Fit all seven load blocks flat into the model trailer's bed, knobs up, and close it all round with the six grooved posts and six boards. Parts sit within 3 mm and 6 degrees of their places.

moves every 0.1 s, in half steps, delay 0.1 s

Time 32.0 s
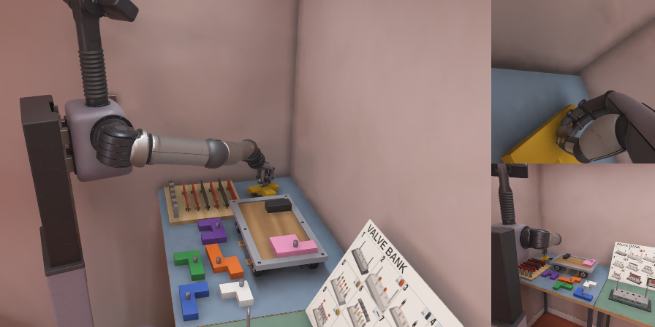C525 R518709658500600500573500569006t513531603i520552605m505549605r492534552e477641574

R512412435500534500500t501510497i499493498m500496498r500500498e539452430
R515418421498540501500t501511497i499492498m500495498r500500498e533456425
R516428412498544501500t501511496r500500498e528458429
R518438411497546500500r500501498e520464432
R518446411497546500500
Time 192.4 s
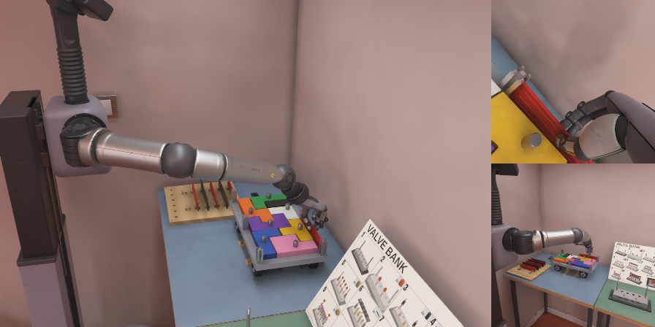C525 R549686550503600497598498521010t513528604i519551605m505551605r492535548e459620518

R447448549t500496500r500499505e485458469
R422460572r500499505e482456470
R404474589501500501500m500501500e484458477
R397484593e488464486
R396492595r500500501e494472497
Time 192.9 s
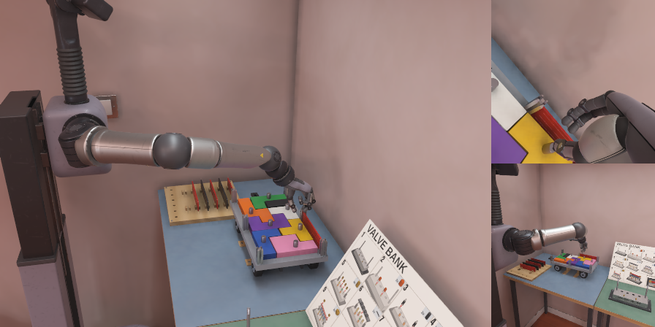C525 R533678564503600497598498521017t512524604i520555605m505554605r492534555e455611513

R398496596e499478507
R396500597e505484518
R398502596501500501500e508488524
R398504596e513490533
R398506596
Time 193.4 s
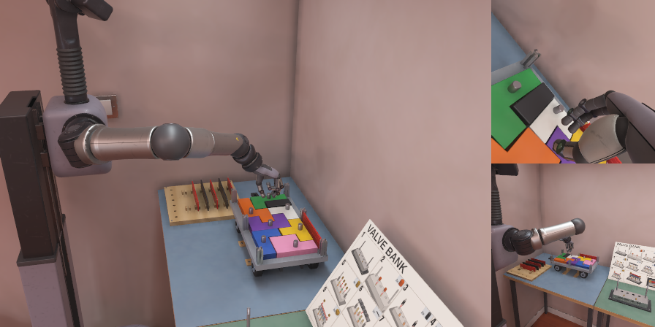C525 R514678582502600498598498521018t512524604i520555605m505554605r492534555e456607516

R398510596500500503500
R398512596
R398514596501500501500
R396518595501500501500e520512576
R396522595e517516584
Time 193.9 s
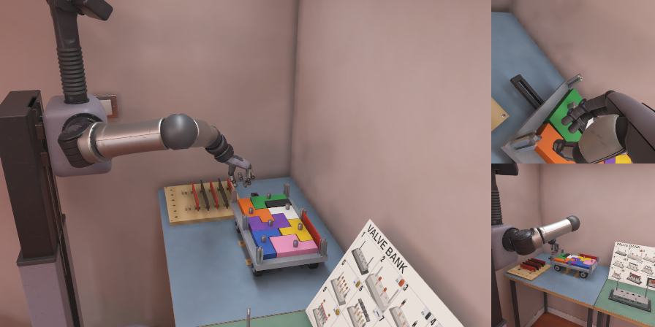C525 R490681605501600498598499521018t512524604i520555605m505555605r492534555e460606531

R397524593501500501500
R400528593
R400534593501500501500
R402542592e497540609
R406550587501500501500
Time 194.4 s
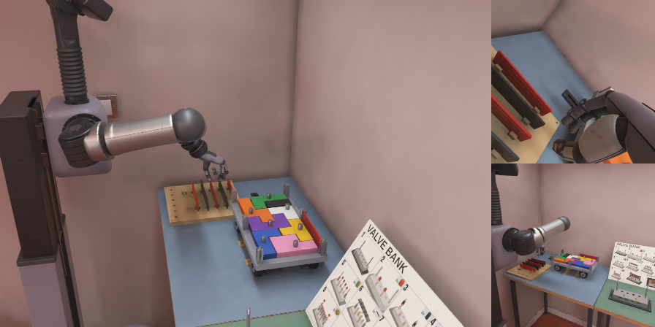C525 R471687622501600499598500521018t512524604i520555605m505554605r492534555e462611553

R418560574
R434566559
R456558538
R475544521
R490524507
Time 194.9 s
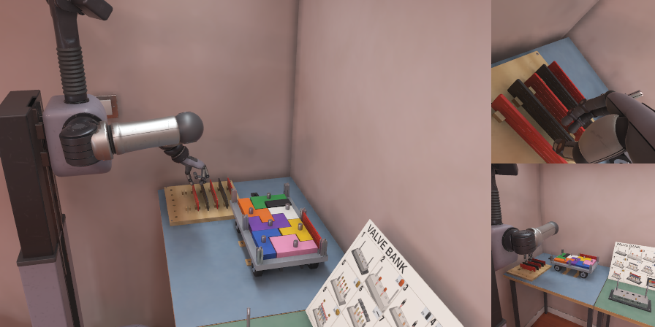C525 R456699636500600499598500521018t512524604i520555605m505555605r492534555e458621569

hold
R500502500
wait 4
R501500499
hold
hold
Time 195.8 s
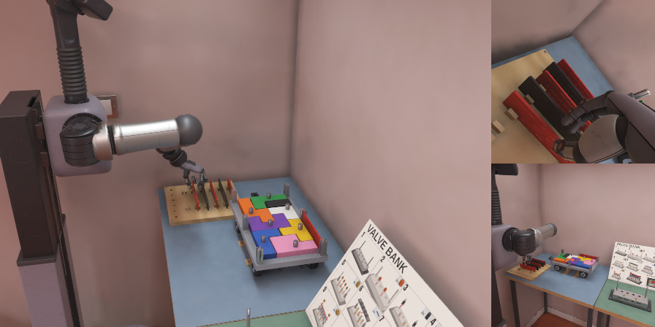C525 R456702636500600500598500521018t512524604i520555605m505555605r492534555e458622570

hold
R499512499
R499524499t500503500i500497500m500497500
R499530499t500503499i500498499m500499500
R500528500t500502500i500498500m500498500
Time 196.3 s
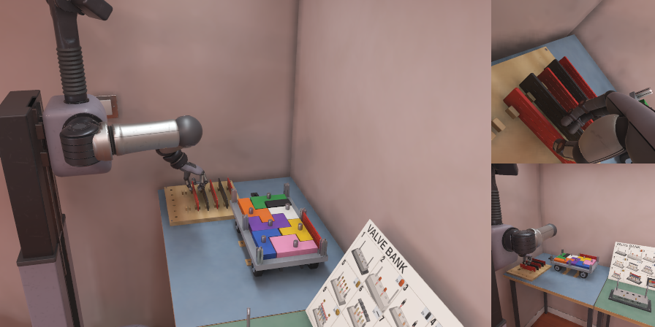C525 R456705636500600500598500521013t513527604i520552605m505553605r492534555e458624570

R499520501t500503500i500498500
R499514501t500500501i500499501
Rt500503500i500499500m500498500e501510496
Rt500499500m500500501
hold
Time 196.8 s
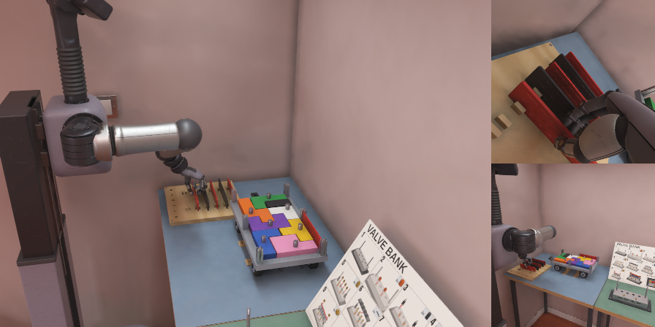C525 R456708636500600500598500521010t513528604i520551605m505551605r492534555e458626570

Rt500504500i500495500m500497500
Rm500494500
Ri500495500
Rt500504500i500494500m500495500
R499496499m500495500
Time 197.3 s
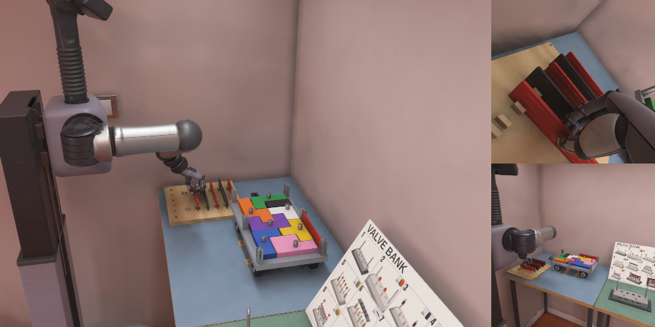C525 R456708636500600500598500521002t513531605i520546606m505546606r492534555e458627570

R499486499t500504499i499498499m500498499
R500470500t501509496i498497497m499497497r500500498
R507442495t501513495i498496497m499496497
R518418489r500500497
R540402477501500499500i499494498m500494498e515440448
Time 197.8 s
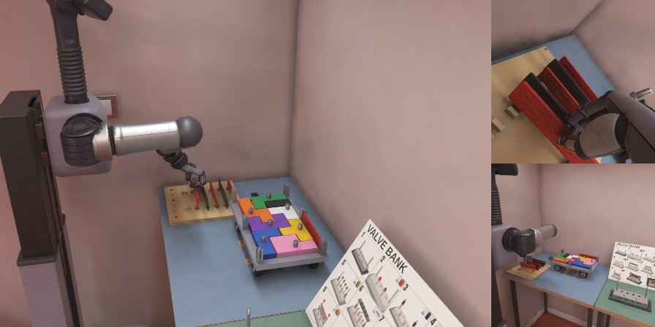C525 R458698635500600500598500521000t512533604i520545605m505545605r492534552e459621568

R560400468i499493498r500500498
R579408456r500500498
R590418450500498497500
R598430447r500500498
R604438444500500497500e502472415
